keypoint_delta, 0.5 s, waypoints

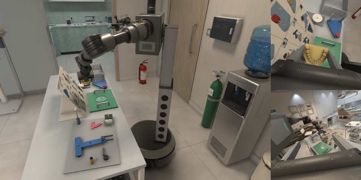R -203 235 1670, -20 7 -98, -98 2 20, 110. L -383 552 1140, -23 79 57, 93 0 37, 73. Base. Camera 749, 0 48 88, 100 0 0

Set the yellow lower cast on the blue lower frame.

R500500500 L534552691458500498491499477 B500500500
